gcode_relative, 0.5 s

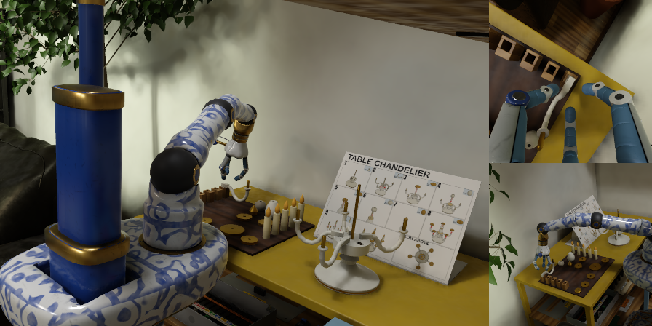R 647 348 100, 1 26 -97, 100 1 2, 42, tips 0 -29 147, 26 14 147, -25 14 147. Base. Camera -631 -772 582, 75 62 -25, 65 -76 7

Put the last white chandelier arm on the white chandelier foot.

G91 G1 X0.6 Y-1.0 Z-10.7 A0.0 B0.0 C0.0 S42.3
